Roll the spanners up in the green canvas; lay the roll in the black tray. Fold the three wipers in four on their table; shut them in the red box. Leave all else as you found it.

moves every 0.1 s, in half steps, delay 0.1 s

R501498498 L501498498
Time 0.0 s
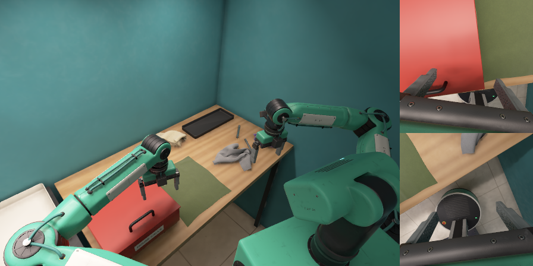C537 R576659422501600499592500540110e667617427 L474674388500600499592500539110e419630314

B504500505
B513500518
B524501534
B535502549
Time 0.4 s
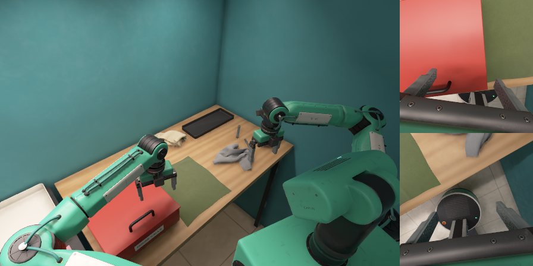C537 R568658426500600500589500545110e658617437 L468674387500600499590501544110e416631311

B543502560
B546502565
B546503565
B542503560
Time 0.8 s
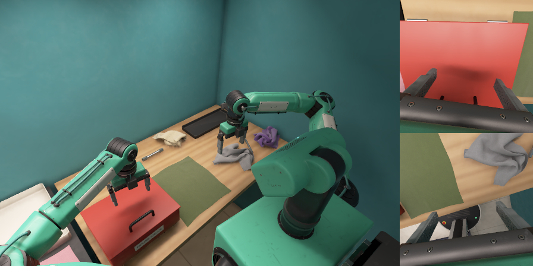C537 R534659440501600499579500561110e621617466 L443674383500600499580500560110e407631297

B535502550
B525501536
B513500518
hold
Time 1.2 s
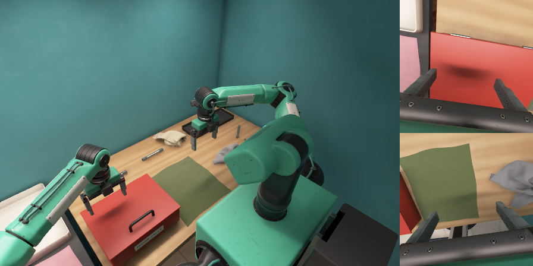C537 R513659443501600500572499569110e598617479 L429675377501600499573500568110e403630288

hold
hold
hold
R497500501
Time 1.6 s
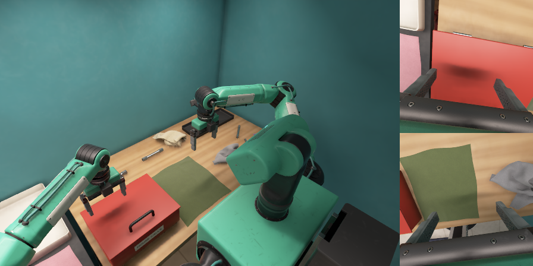C537 R514659443501600500572500569110e598617479 L430674376500600499573500568110e403630288

R501498498 L501498498
R502498492497500501500 L504496497
R500500482490498502500
R496504476485496504500e502504501
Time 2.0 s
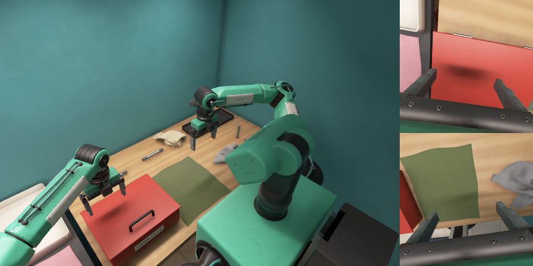C537 R514659442501600498572501569110e598617480 L430674376500600499573500568110e403630288

R494504468478494505500e504506502
R490500457471494508500e504510502
R488498447466496510500e505512503
R486494442462496510500e507512504
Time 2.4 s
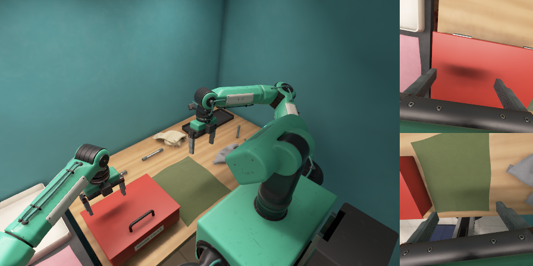C537 R511659433495597477569520570110e599619480 L430674377500600499573500568110e403631288

R482486438456496512500e505516504
R477476433450498516500e509518504
R473464433445502517500e509520504
R469452436442508518500e507522504
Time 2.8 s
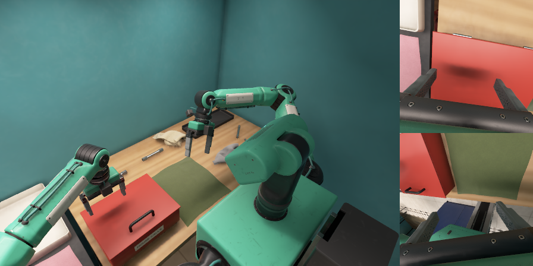C537 R506655419486582444564550558110e600622480 L430674377500600499573500568110e403630288

R461440443438512521500e513522504
R455428456436518522500e512524503
R448420474436526522500e512528503
R440414495434532521500e512528503
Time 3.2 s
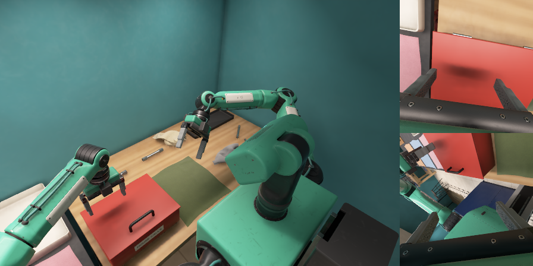C537 R496640410466546418559578520110e603627481 L430674377500600499573500568110e403630288

R434412521435540519500e514526503
R431420551437548516500e517528502
R429432577437554509500e515528501
R428450601439558501500e517530502
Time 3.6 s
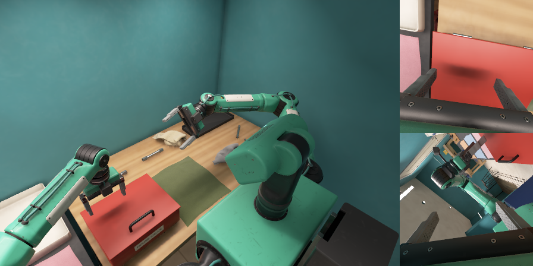C537 R481623420435502424546580463110e606631481 L430674377500600499573500568110e403630288

R431476622443562494500e515526501
R441506638447566485500e518528500
R455538647451566474500e516530499
R469570650452564465500e518528500 Le500502504
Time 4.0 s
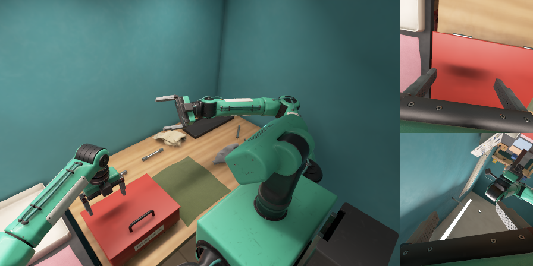C537 R468624449407488464525552418110e610637481 L430674377500600499573500568110e403630288

R487600641456560458500e519524498
R506628623458554448500e517524497
R525648604458548441500e517524497
R545658580458540437500e514522498
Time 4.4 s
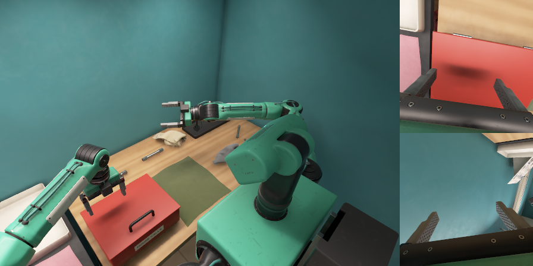C537 R468650476402519503501518402110e615642481 L430674377500600499573500568110e403631288

R569652576457538434500e521512497
R595624602452548439500e529502494
R618588636452564448500e535496493
R636562645453574455500e537488489 Le500498504
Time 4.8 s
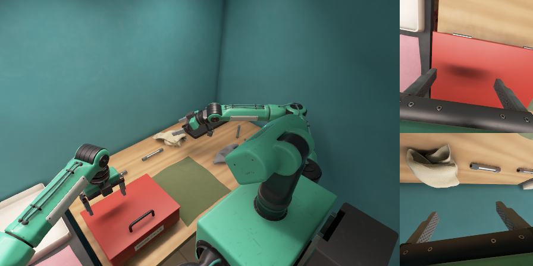C537 R487678498424562520466489406110e622643479 L430674377500600499573500568110e403631288

R647548632455578460500e537488489
R653538611458576464500e532488489 Le500498500
R650528585460570469500e530488488
R645518562462568473500
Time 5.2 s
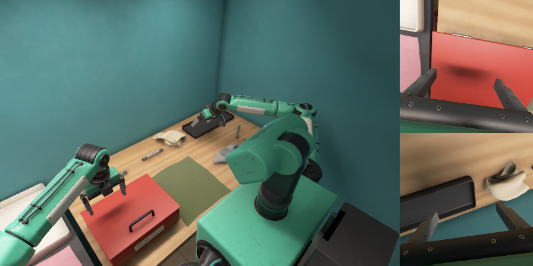C537 R519687522458586527420478444110e630641476 L430674377500600499573500568110e403630288

R638512546466564474500
R627506531469556476500
R616502522472552480500
R603500513476546481500
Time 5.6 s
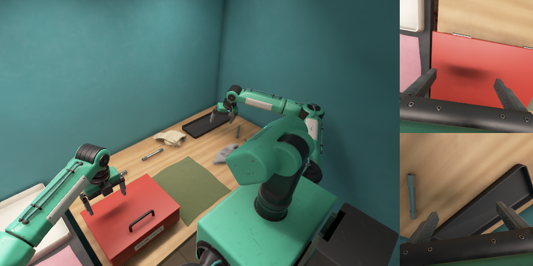C537 R547690529483597517402485488110e637640473 L430674377500600499573500568110e403630288

R589496504478540482500
R576494499480534486500
R561492499486528488500e509494495
R548494497489522490500e506494496
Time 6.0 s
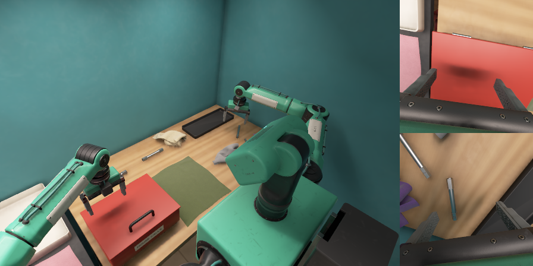C537 R564689529496600504401496516110e640640471 L430674377500600499573500568110e403630288

R534494494492516494500e504492497
R522496495495510496500e500498500
hold
R503498499498500499500
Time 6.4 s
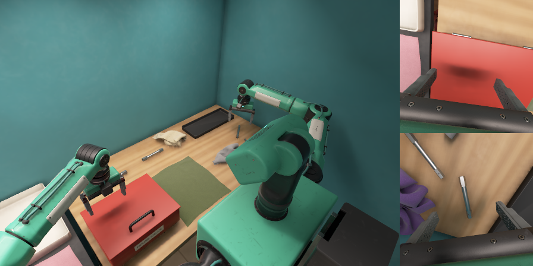C537 R569689529500600500403500524110e642639470 L430674377500600499573500568110e403630288

hold
hold
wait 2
R500496496
R498494495
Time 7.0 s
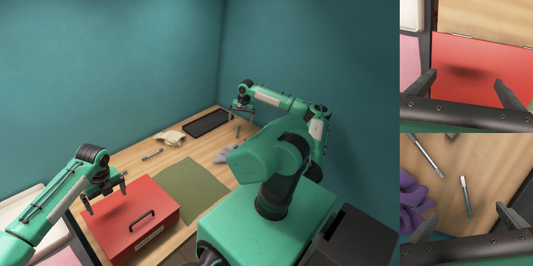C537 R569689529500600500403500523110e641639470 L430674377500600499573500568110e403630288

hold
hold
L500498500500502500494
L495500515500514500500
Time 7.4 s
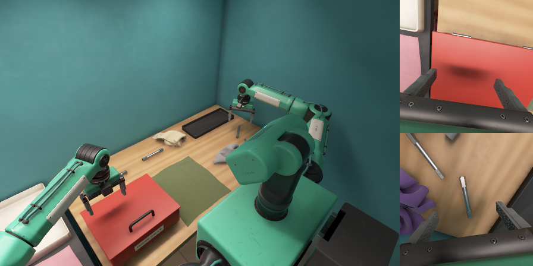C537 R569688529500600500403500523110e641639470 L430674377500600499574501568104e403630288

L489500532500528500495
L487502540500536500500
L486502542502536501494
L485500539502536501500
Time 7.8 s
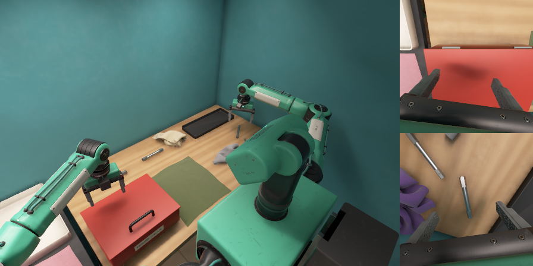C537 R569689529500600500403500523110e641639470 L428675385500600499587500549093e403631296

L485500539502536501495
L487500540502536501500
L486502542500536500494
L484500541500536500500
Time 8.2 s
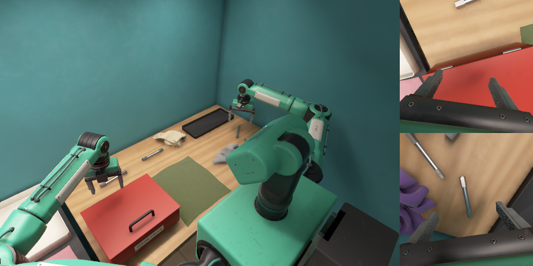C537 R569689529500600500403500523110e641639470 L425675395500600499597500523082e403631304

L484500541502536501495
L485500539502536501500
L488502539502536501494
L487502540502534501500
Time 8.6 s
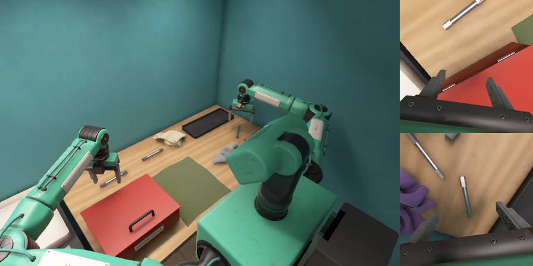C537 R569689529500600500403500523110e641639470 L422675404500600500600500496071e404632313

L485500539500534500495e507496539
L485500539500536500500
L485500539502536501494
L485502539502536501500
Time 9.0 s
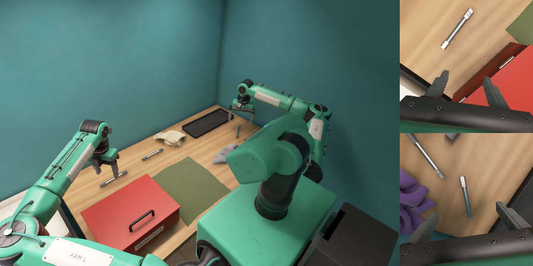C537 R569689529500600500403500523110e641639470 L418676413500600500595499470060e406632321

L485504539502536501493
L489518541502534501500
L491534540502534501494
L491546540500534500500
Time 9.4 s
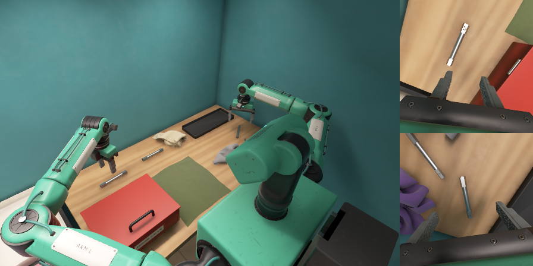C537 R569689529500600500403500523110e641639470 L416680423500600500584500446047e408634330

L491546540500534500493
L491544540502534501500
L491540536502532501500e515514537
L497526521502520501500
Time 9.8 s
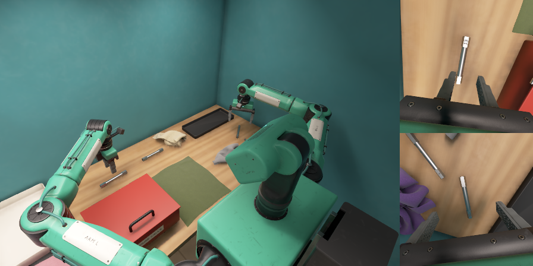C537 R569689529500600500403500523110e641639470 L414690432501600500568499426040e411639338

L500506504
L499498497
R500496496 L499496497500500500500
L499498497
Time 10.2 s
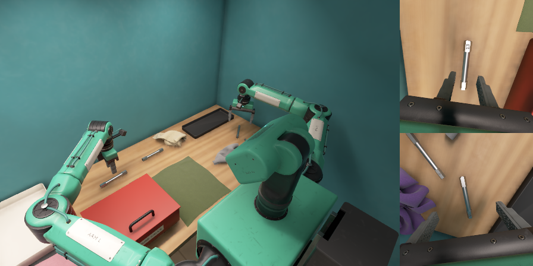C537 R569688529500600500403500523110e641639470 L414691433501600500565499424040e411639339

hold
hold
hold
L501498494
L501496494
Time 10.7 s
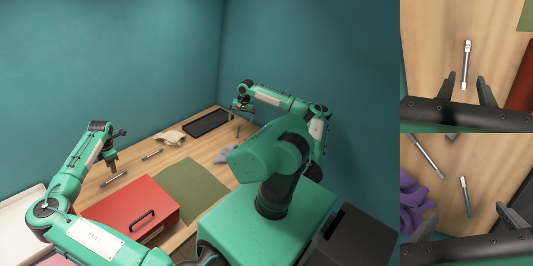C537 R569689529500600500403500523110e641639470 L414691433501600500565499424040e411639339

hold
L500498496
hold
hold
R499508497500500500494 L501508498
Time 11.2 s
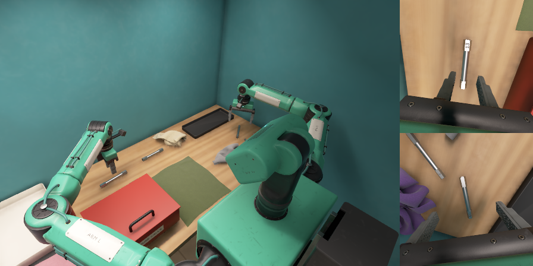C537 R569689529500600500403500523110e641639470 L414691432501600500565499424040e411639339

R500520496 L501518498
R502534496500500500494 L501532498
R502542496 L499540497502500501497
R499548497502500501494 L500544496
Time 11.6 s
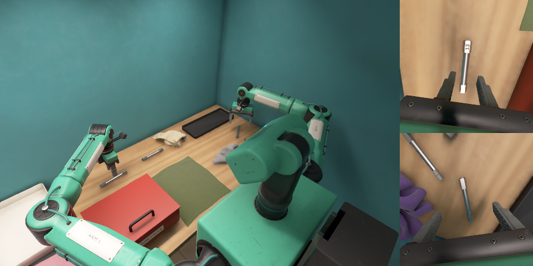C537 R569696528500600499403500523098e642641470 L414697433500600500565500424037e411642338

R499546497 L500544496500500500500
R501542498500498500494 L500540496
R501534498 L501534498
R499526497500500500494 L501526498
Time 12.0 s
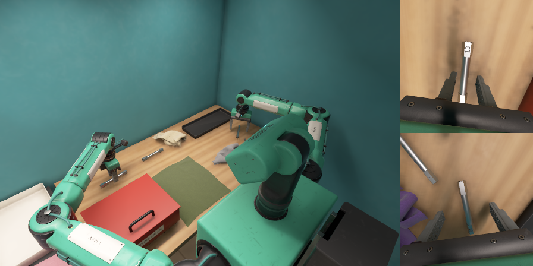C537 R569705529500600499403500523086e642643470 L414706432501600500565499424037e411647338

R500518496 L501516498
R502506496502500501494 L500508496
R501500498
R499498497500500500494
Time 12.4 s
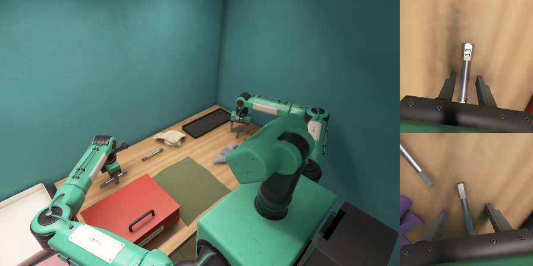C537 R569708528499600500403499523074e642643470 L414709433500600500565500424037e411648338

L499500497500500500494
R499496497501500498494
L500500496500500500494
R501496498500500500494
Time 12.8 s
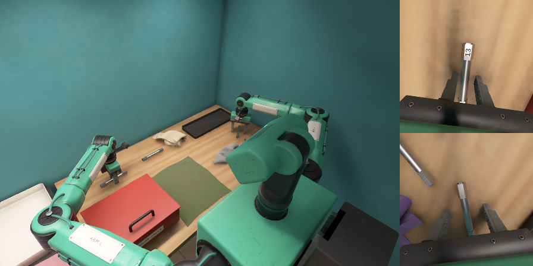C537 R569708528500600500403500523062e641643471 L414709432500600500565500424024e411648339

L500500496500500500494
R500498496500500500494
R500498496
R499498497500500500494
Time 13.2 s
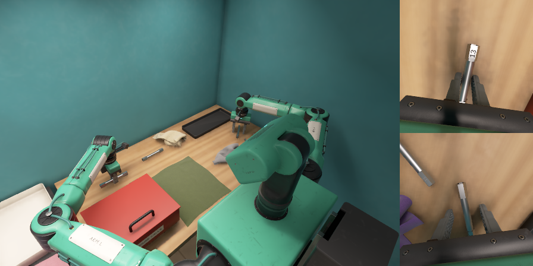C537 R569708528500600500403500523050e641643470 L414709432500600500565500424020e411648338

hold
R499496497500500500494
hold
R501496498502500501494
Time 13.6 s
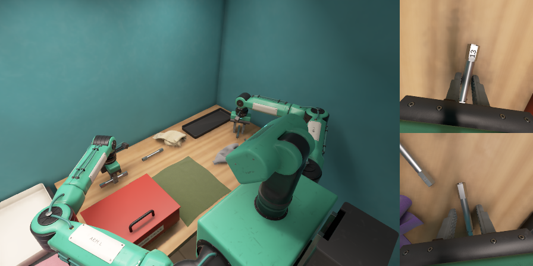C537 R569708528500600500403500523038e641643471 L414709432500600500565500424020e411648338

hold
R499498497500500500494
L501500498
R499498497500500500494
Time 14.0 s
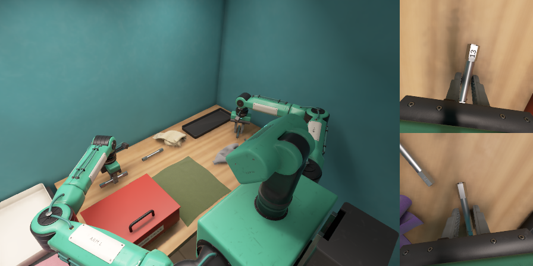C537 R569708528500600500403500523026e641643470 L414709432500600500565500424020e411648338

hold
R502496496500500500497
R502496496500500500494 L501500498500500500494
R499496497500500500494
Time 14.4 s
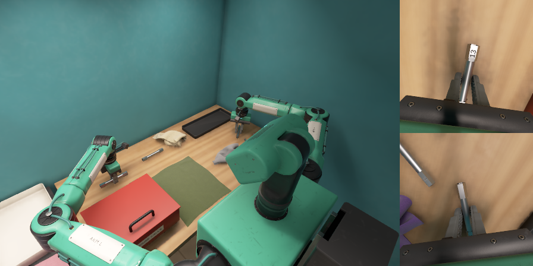C537 R569708528500600500403500523017e641643470 L414709432500600500565500424020e411648339

hold
R499498497500500500494
R501498498
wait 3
R499484497 L503478499e502482505
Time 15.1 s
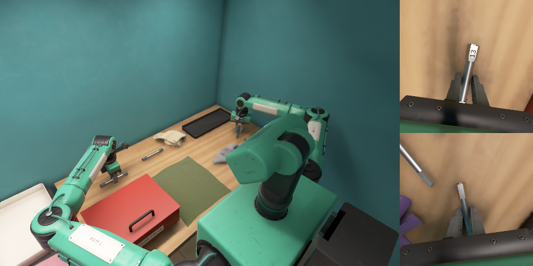C537 R569708528500600500403500523016e641643470 L414709432500600500565500424019e411648339

R497468496e495490502 L508456502e503474508
R495452493 L519438507
R494444490 L532440511500498500500
R491450487501504498500 L548450519
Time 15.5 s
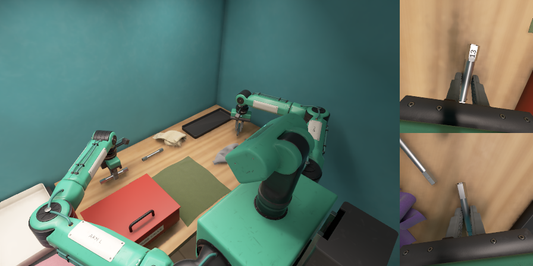C537 R568701528500600500403500523016e642641470 L417700434500600500565500424019e412643340

R487456485500508500500 L563460531500498500500
R481464480500514500500 L577470538500498500500e527484549
R478466472500518500500 L588474543e534484559
R473466464500518500500 L595476542503498499500e536488558
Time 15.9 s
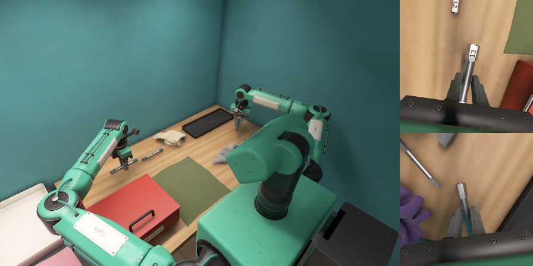C537 R565693524500600500405500530016e641639471 L431692441500600499567499426019e417639350

R469470458500518500500e488496505 L597482539
R466474452500520500500e488492505 L592488530500498500500
R462472450500520500500 L587486523500498500500
R464480447500518500500 L584498506
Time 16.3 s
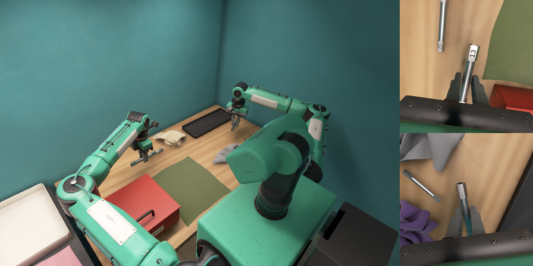C537 R558687516500600500410500544016e639638471 L452689449500600500568500427019e425637360

R461480448500518500500 L583500494
R464484447500518500500 L589506481
R467490448500518500500 L593510470
R469494449499516502500 L592516463
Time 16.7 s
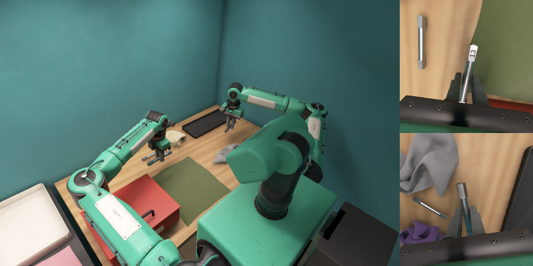C537 R550684505500600500417500556016e637638473 L470690447500600500568500427019e428638364

R468496451499514502500 L587520458
R470496452500510500500 L573530456e505516507
R473498451500508500500 L553536455e500514500
R475498447500510500500e481492506 L537548460
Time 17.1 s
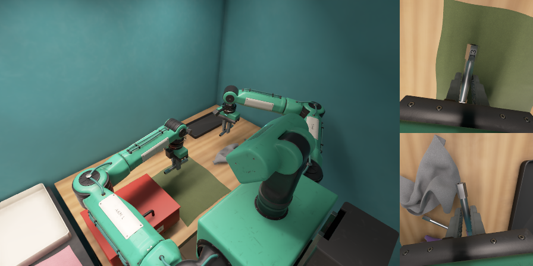C537 R544683495500600500423500563016e633637474 L488695438500600500568500427019e429641365

R476498448500510500500e479492507 L524556474
R476494448500510500500e480494508 L511546487
R477500446498508499500e480496508 L505536494
R480498450500508500500 L502516496
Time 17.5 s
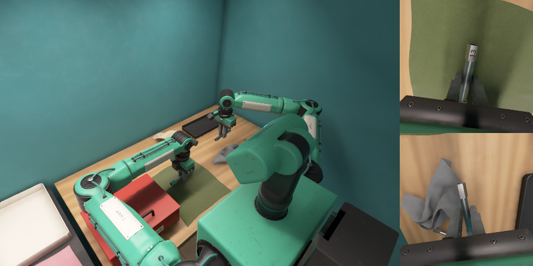C537 R539683484500600500428500569016e630635476 L492706433500600500568500427019e429646365

R484496456500508500500 L499502497500498500508
R488496465
R492498476499504502500 L499498497502500501514
R495498487
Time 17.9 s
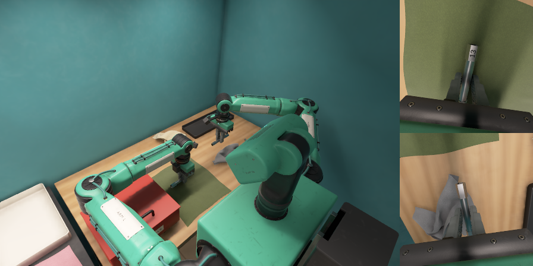C537 R535683476500600500431500572016e627635476 L492708433500600500569500427030e428646365

R498498495500500500500
hold
hold
hold
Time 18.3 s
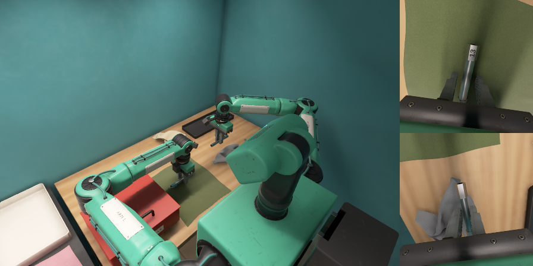C537 R535683476500600500431500573016e627635477 L492708433500600500569500427034e428646365

hold
L501498498
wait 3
L498480499
L497460501
L494448504
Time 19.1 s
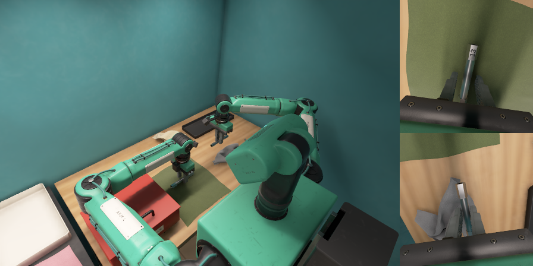C537 R535683476500600500431500573016e627635477 L492704434500600500569500427034e428645365

L488448507498500499503
L474454521
R498498495 L460464532500500500504
R490498484 L448470542
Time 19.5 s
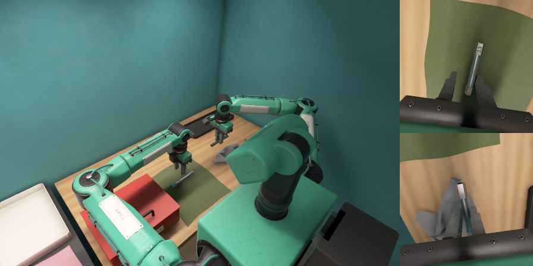C537 R535683475500600500431500573016e627635477 L486695439500600500569499427038e429640365

R480498468 L439474548
R468500451 L434480552
R457502439 L432484556e515490514
R454504435 L440492555502500501503e520492519
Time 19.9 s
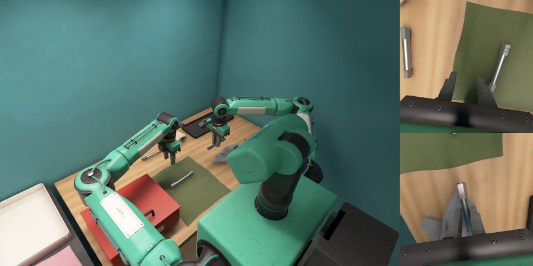C537 R528684467500600500431500573016e620634479 L473690451501600499569499427038e431638367

R455504433 L443498557e527500527
R457506434 L443506561502498501500e536506536
R456508436 L444514564e544512542
R455510438 L448520561e552512548
